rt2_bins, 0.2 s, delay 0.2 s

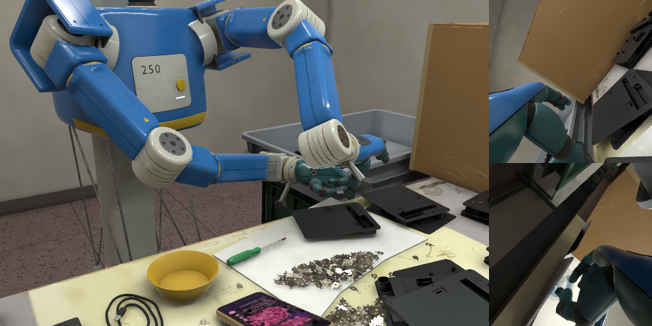R 563 143 791, 83 -55 3, 55 83 12, 5, tips 18 32 107, 18 62 108, 6 43 74. L 599 180 829, -21 51 -83, -10 -86 -50, 96, tips 15 12 123, 21 -104 125, 4 -106 125. Base. Camera 1022 -606 1155, -67 66 -33, 70 71 0

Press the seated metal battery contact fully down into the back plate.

0 128 128 128 128 128 128 241 128 128 128 128 128 128 128 128 128 128 128 126 128 128 128 0 128 128 128 128 128 128 128 128 128 128 128 128
